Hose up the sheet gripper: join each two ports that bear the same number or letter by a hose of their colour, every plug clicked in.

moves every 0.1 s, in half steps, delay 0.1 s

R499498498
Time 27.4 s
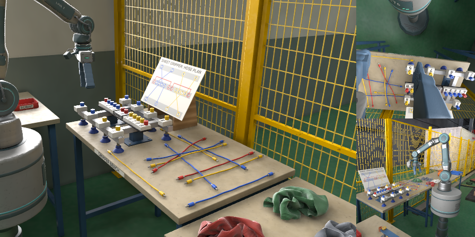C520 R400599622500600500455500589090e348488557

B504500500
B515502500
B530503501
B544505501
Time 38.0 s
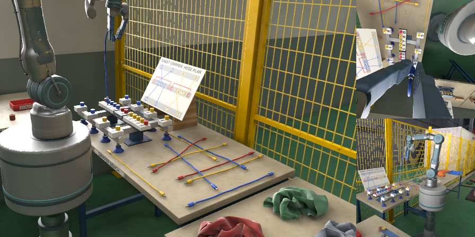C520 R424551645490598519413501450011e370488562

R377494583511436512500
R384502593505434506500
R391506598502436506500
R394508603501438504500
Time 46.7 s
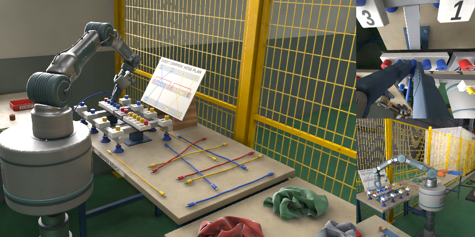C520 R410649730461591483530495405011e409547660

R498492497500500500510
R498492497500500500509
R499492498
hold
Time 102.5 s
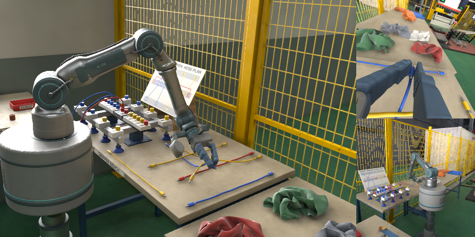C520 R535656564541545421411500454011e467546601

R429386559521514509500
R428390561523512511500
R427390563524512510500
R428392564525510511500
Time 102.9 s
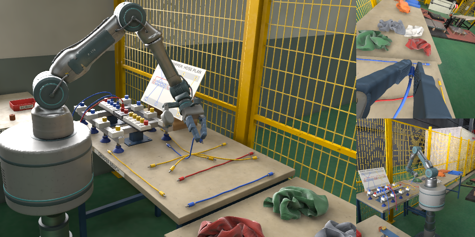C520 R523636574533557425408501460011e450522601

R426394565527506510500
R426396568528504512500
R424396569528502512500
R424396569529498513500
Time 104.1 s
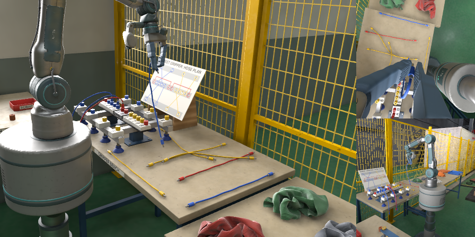C520 R474574617516596477416501445011e391488580

R383430564533462528500
R374438561532458531500
R369444557530454535500
R366452557527450537500
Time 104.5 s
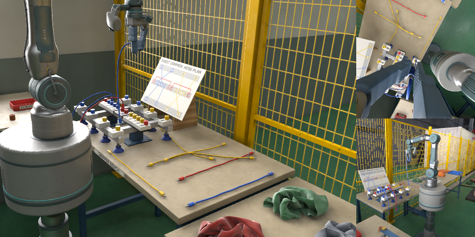C520 R454562628503600497431500427011e378487571

R365458555522448538500
R366466560517446537500
R370478566513444532500
R385498583508446521500
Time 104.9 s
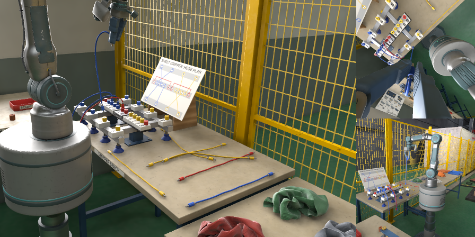C520 R424553640476597508465499406011e374487567

R401516596507448510500
R422524598507456500500
R440524585509466496500
R465514550506480495500
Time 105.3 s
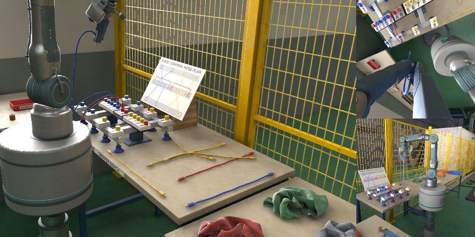C520 R407556656469595502495500400011e380487573

R486504518
hold
hold
R499498498
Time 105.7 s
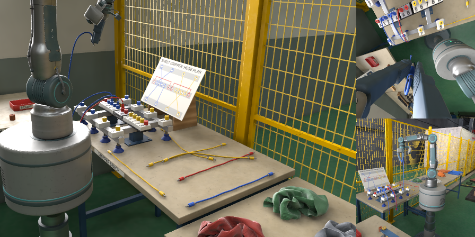C520 R403558663471596502504503400011e381487576

hold
hold
R500498497
hold
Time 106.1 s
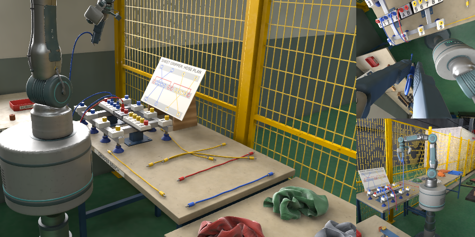C520 R403558663471596502504503400011e381487576

hold
R499498496
hold
hold
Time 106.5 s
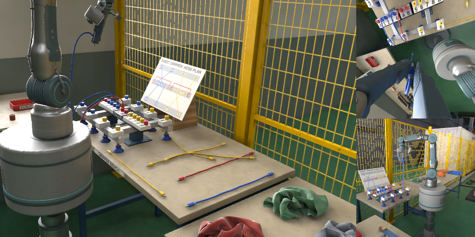C520 R403558663471596502504503400011e381487577

hold
hold
hold
R501536492493502507500
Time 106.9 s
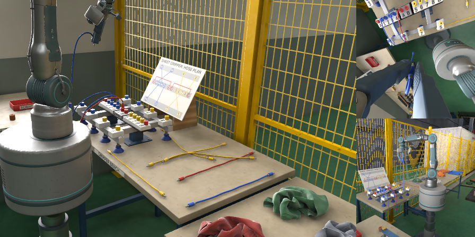C520 R403558663471596502504503400011e381487577

R505576487485502513500
R515608494477502516500
R527612510479500515500
R548594542488496511500
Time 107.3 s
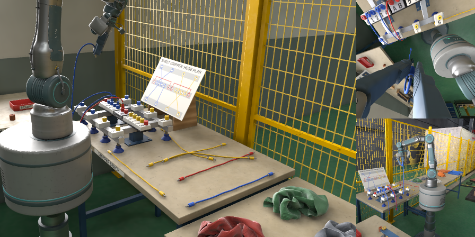C520 R405574662463592491503492400011e386488584

R566566571499492506500
R574544592507492500500
R572540601509496499500
R566544605509498499500
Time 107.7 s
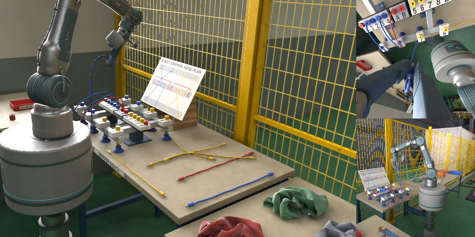C520 R418588677459590488509490401011e399494605

R561550606508500497500
R557556607508502497500
R553560605506504498500
R547566604506506501500
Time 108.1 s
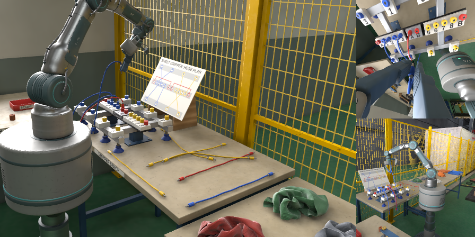C520 R429597697460591490509493401011e410507625

R545572601506506501500
R540580594
R537588586504504499500
R533598577503504498500
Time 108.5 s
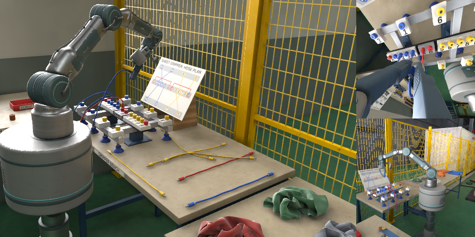C520 R440615719458591493506495400011e420527642

R529602565502502496500
R524592547
R518576532502502496500
R514554519
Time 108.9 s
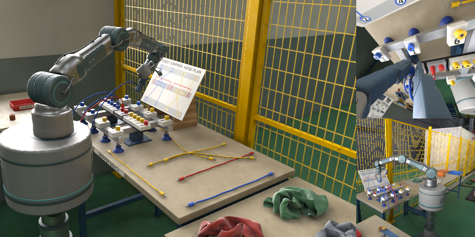C520 R445635732459591493505495400011e426550654

R508536511
R504516505
hold
hold
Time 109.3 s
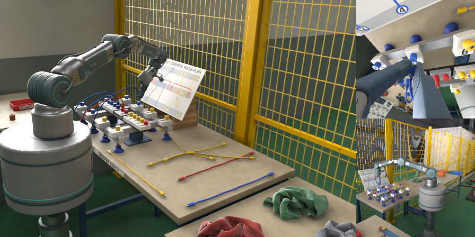C520 R447642735460592494504495400011e428559657

hold
hold
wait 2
R498496494
hold
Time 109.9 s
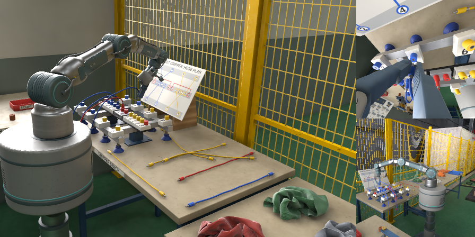C520 R447642735460592494504495400011e428559657

hold
R499496496
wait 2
R500506497
R502516499
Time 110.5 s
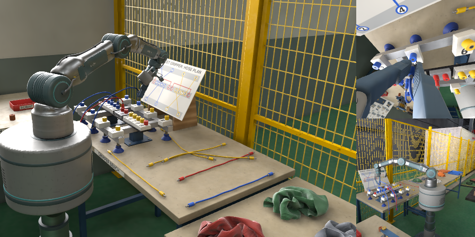C520 R447642734460592494504495400011e428558657

R502518499
R499512498
R498508497
R496508495
